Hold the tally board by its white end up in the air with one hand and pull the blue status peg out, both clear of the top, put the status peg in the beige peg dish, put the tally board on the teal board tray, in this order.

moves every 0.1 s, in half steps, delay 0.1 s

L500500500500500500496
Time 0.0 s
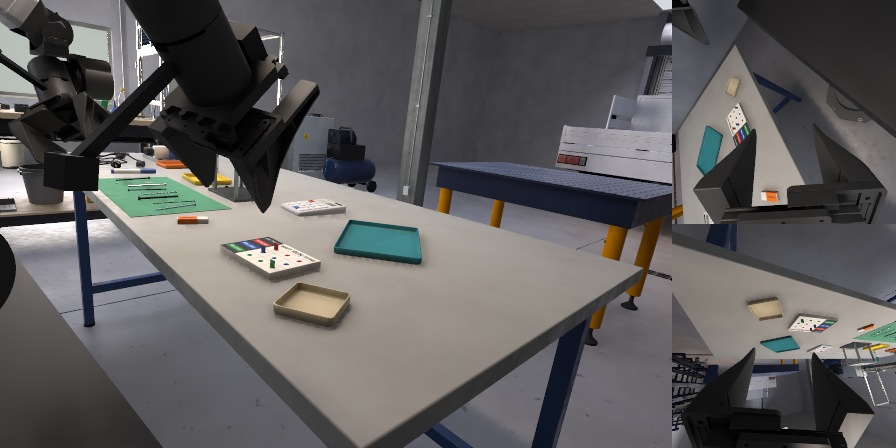C515 R478519349532567568415487552075 L400521404555568452417550475075

R499496507499496507500 L515506507507502504500
R496490517501490517496 L535514520519508509495
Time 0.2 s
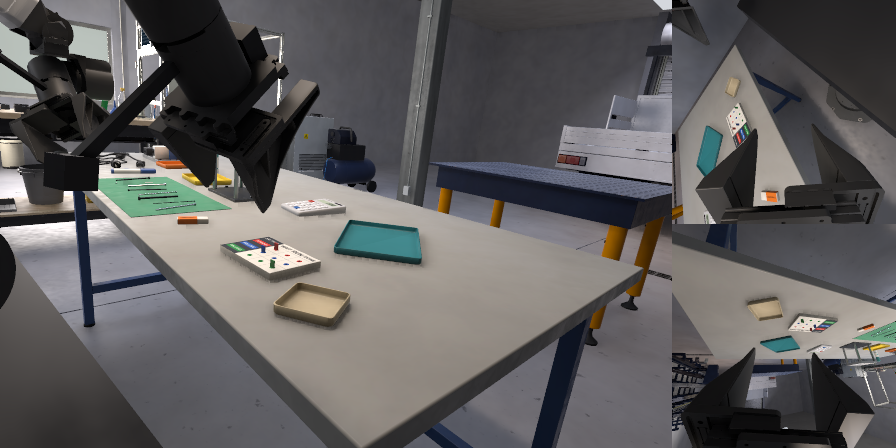C515 R478519349532567568415487552075 L400521404555568452417550476071

R496488529501486527500 L556520527529514512500
R497482537501484535500 L576522534538518514496
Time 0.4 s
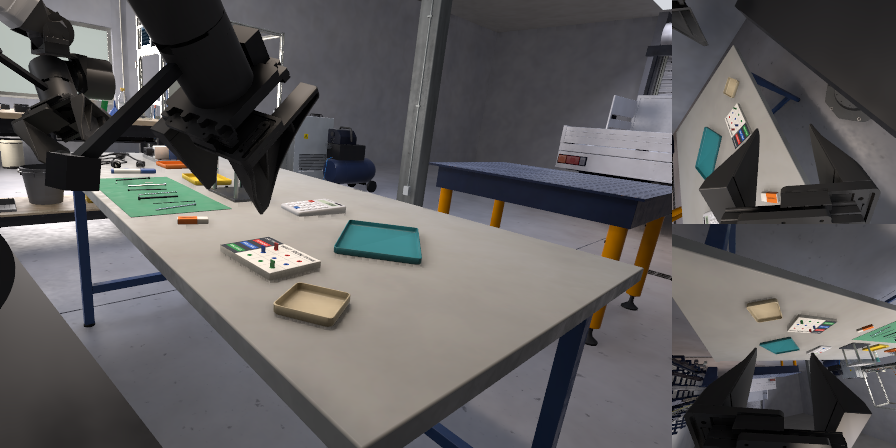C515 R478520349529568567416485552071 L401521404553570452416549478067

R497482543503482539500 L584526538544520514500
R495486543502482544497 L583528532545522515496
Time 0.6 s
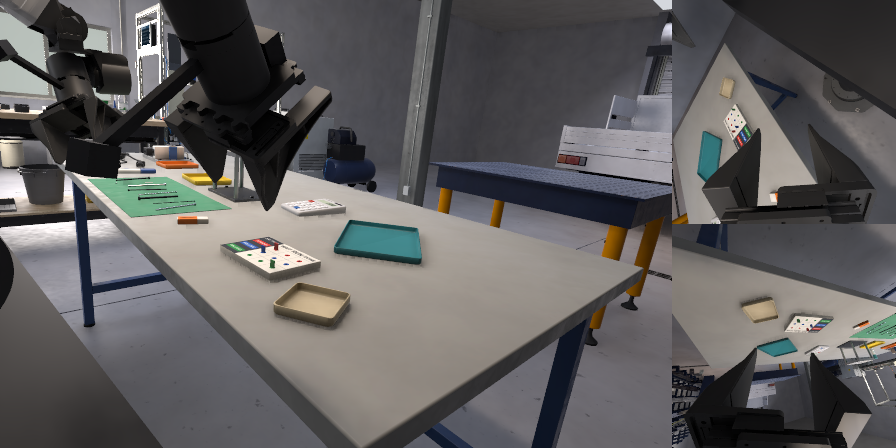C515 R479519352523570568416479550071 L406522405549574454414549488063

R495490543501484548500 L583534532547524516500
R496492541502486552500 L584538531549526516496
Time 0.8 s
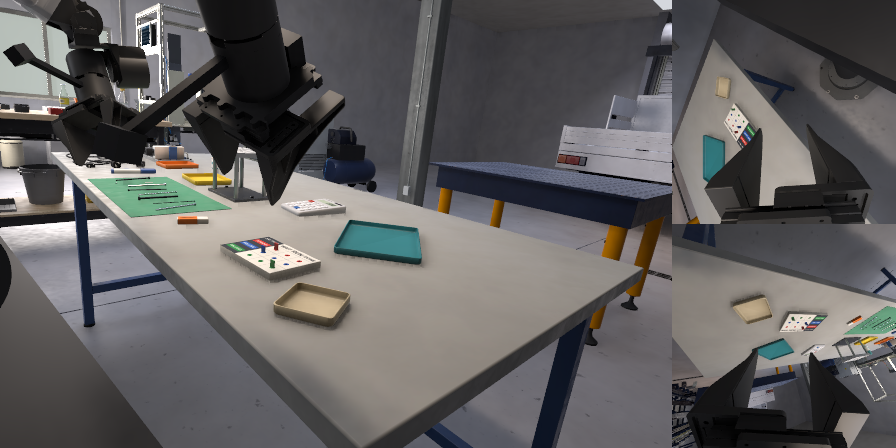C515 R480519355515572568417471548068 L412523406544580458412547498059

R497492543504488554500 L583542529549528516500
R497492543506492558497 L577544527550530519496
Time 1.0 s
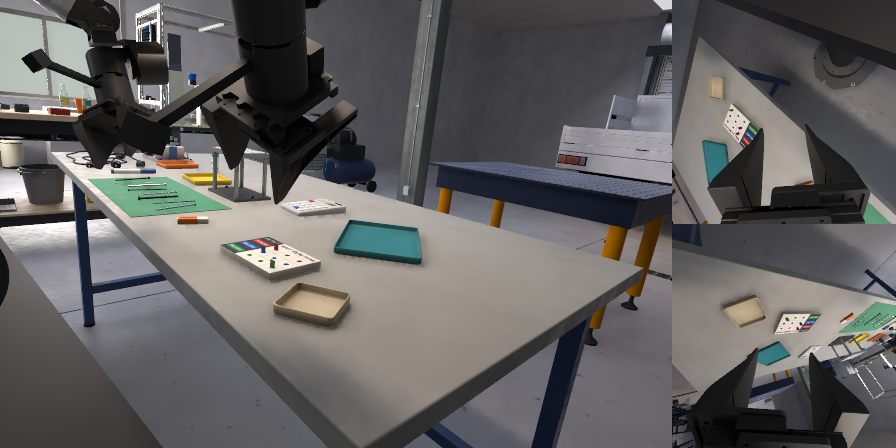C515 R481519359506573568420463547068 L418525407538585463411544509055

R497494543506492558500 L577546524550532519500
R500494543507494559500 L581546522551532518496
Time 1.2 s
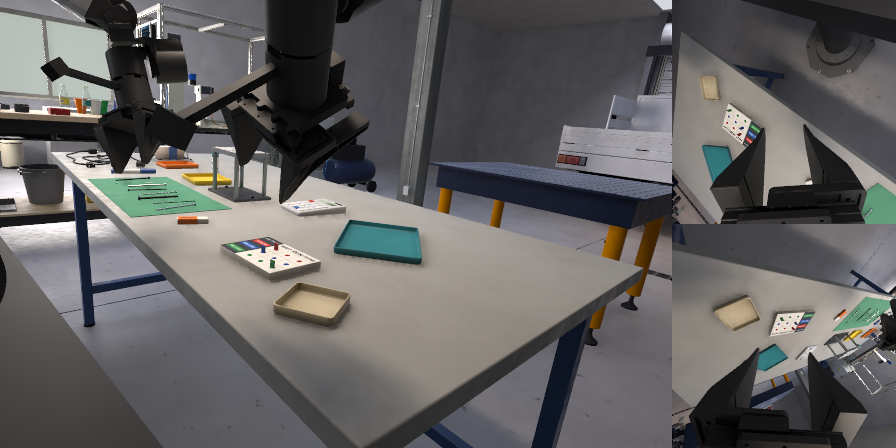C515 R483519362497573569424454545065 L425527408533589470411540520051

R503496542507496559500 L581548520552532516500
R504496541508496558497 L584548519551530515495
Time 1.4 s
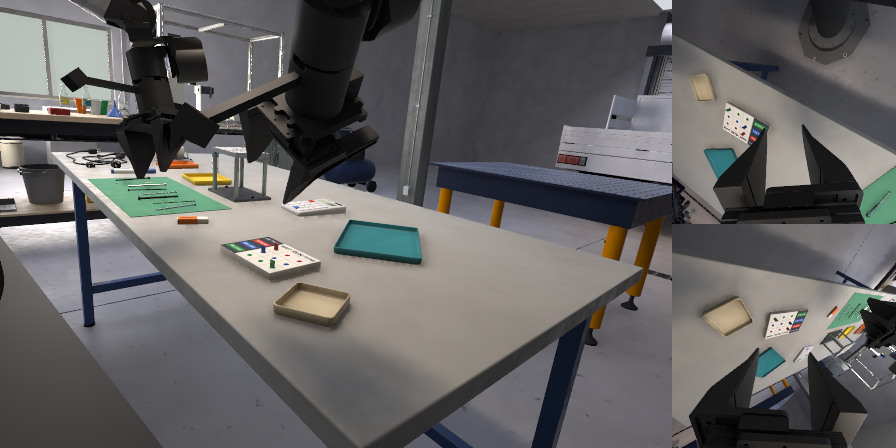C515 R484520365488571569429445544065 L432529409530593477412536531047

R506496542508498558500 L582548521552530513500
R507496541511498557500 L585548524553530512496
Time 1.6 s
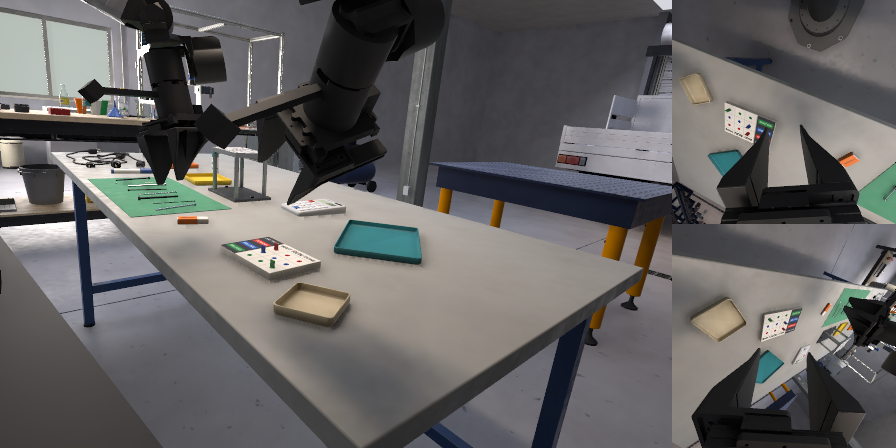C515 R485521368479569570436437543062 L439532409527595486414530541042

R512496542513500556500 L588550523555528510500
R516498543514500554497 L594550520554528507495
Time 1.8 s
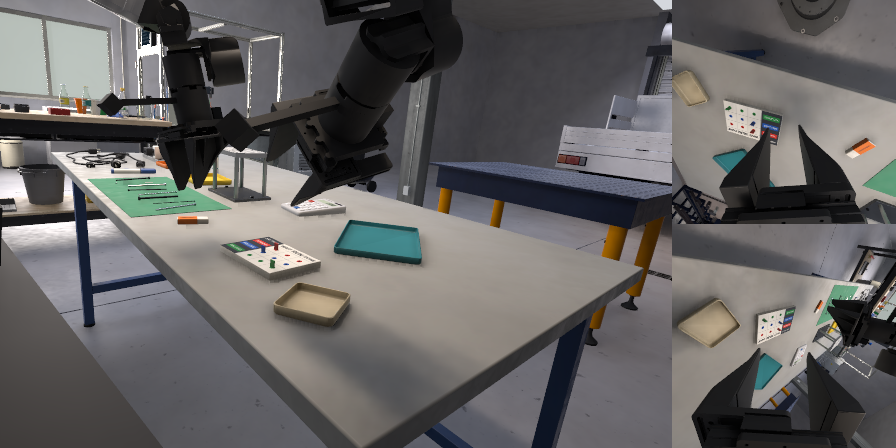C515 R486522371471565571443429541062 L446534410526596495417525550038

R522498545515502553500 L602550517554528505500
R526500546516502548500 L610550516554526499497
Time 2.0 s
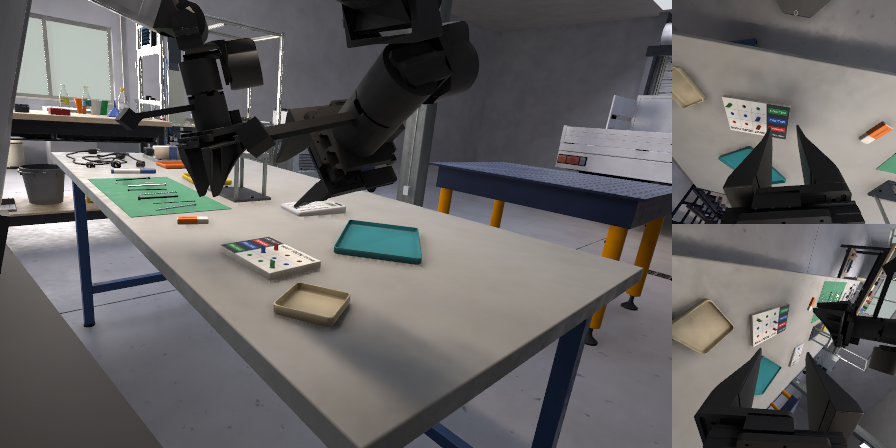C515 R488523373466561572449424540059 L452536410526597502419521556033

R527500545517502544500 L607552513551524496500
R526502541516502540500 L591552510548522497500
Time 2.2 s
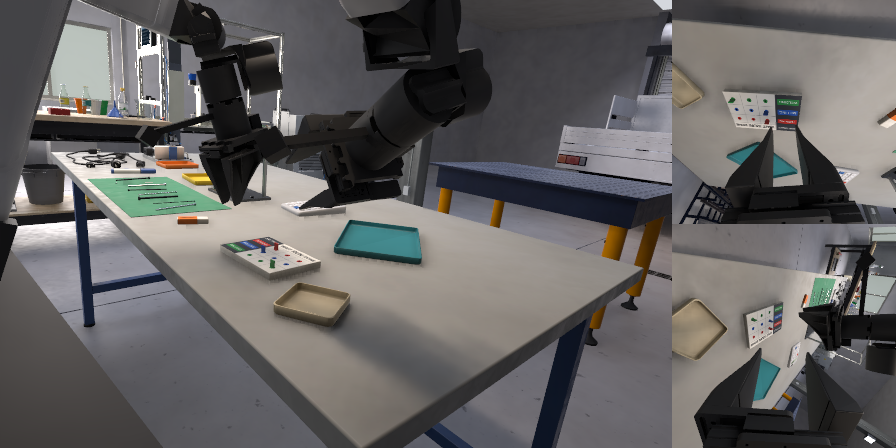C515 R490524376459554574460417538059 L463539410529595513425514564030

R525502535515502534500 L578550507542520497500
R524504531512502529500 L570546505537516497500
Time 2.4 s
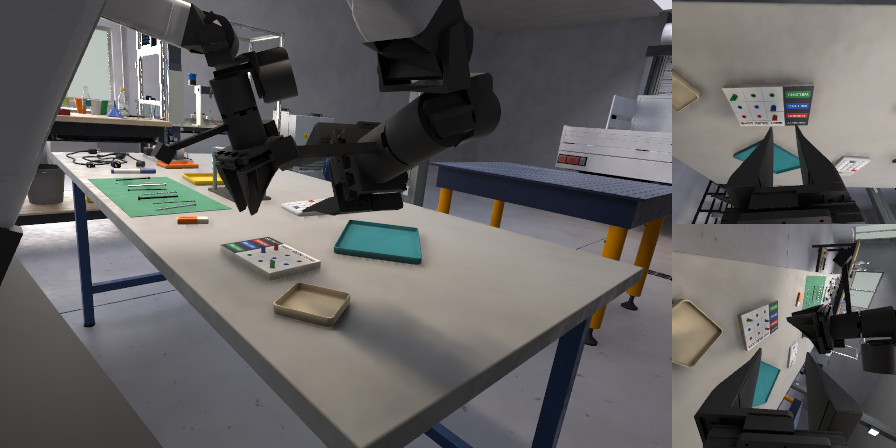C515 R491525378455548575468413537059 L469542409531593521428508569030

R522502524510504522500 L559536506528512498500
hold
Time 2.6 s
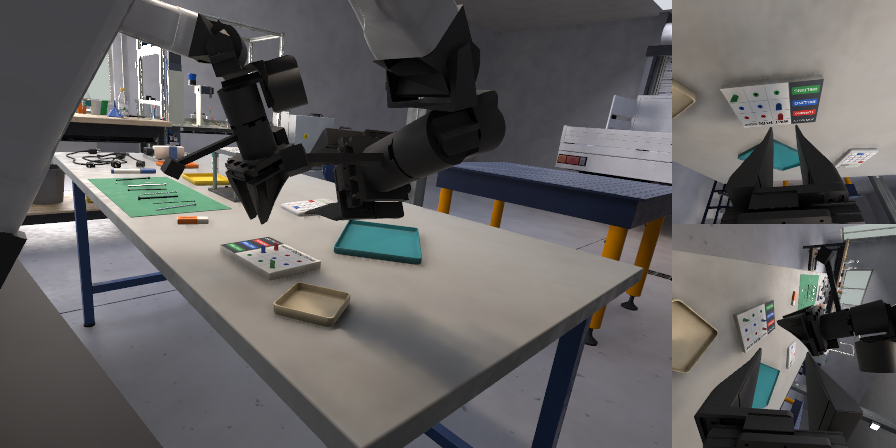C515 R492526380452545576472411536059 L473545409532592525430505571030

R514494512508502509500
hold
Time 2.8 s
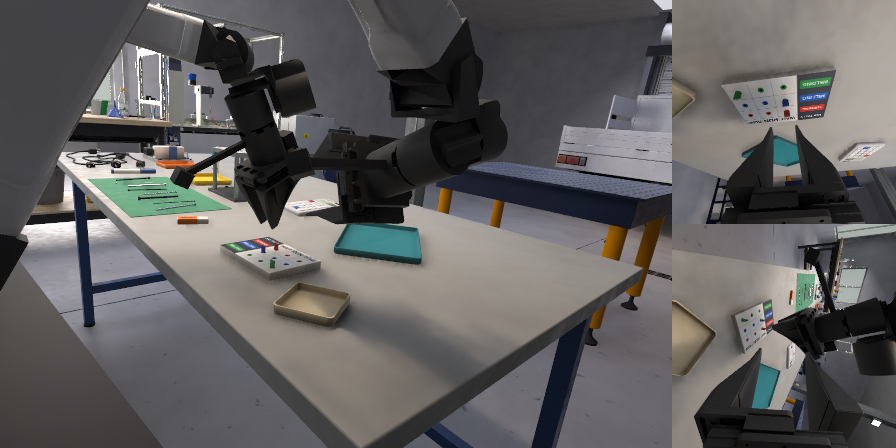C515 R492527381451542576476409535059 L477546409534590529432502573030

hold
L505514507504502501500
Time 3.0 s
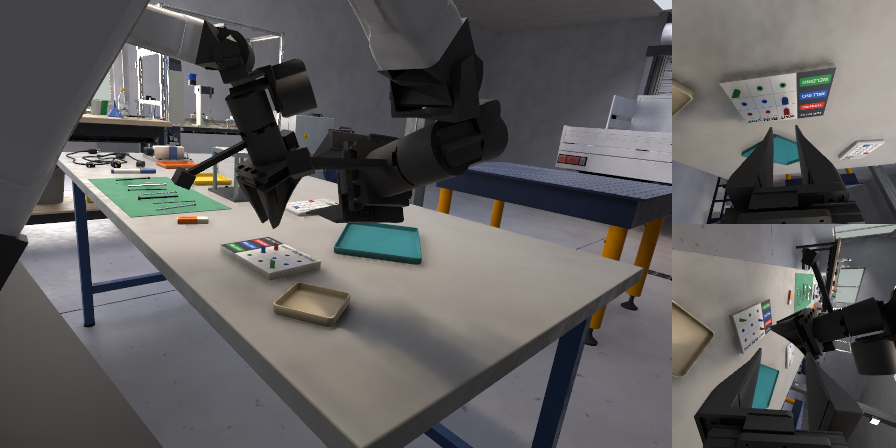C515 R492526381451541577477409534059 L477546409534589530432502573030

L506504505497498495500
L509498505491494487500
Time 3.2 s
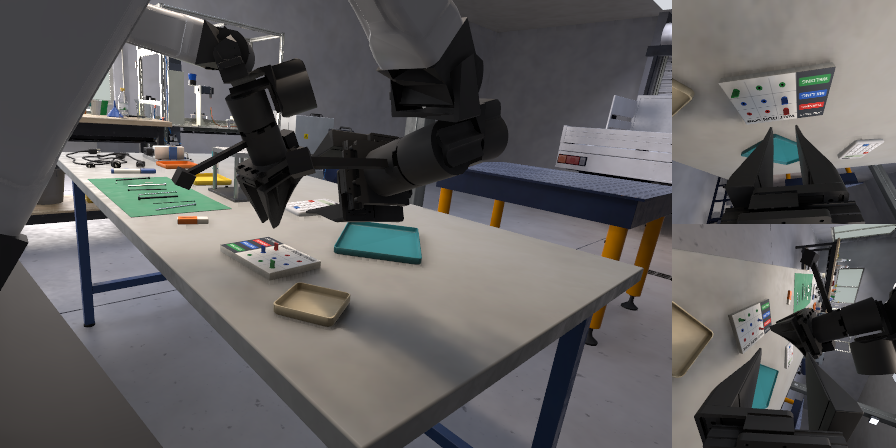C515 R492526381451541577477409534059 L477546409534589530432501573030

R515500507 L506506505486494485500
L499512502485494487500
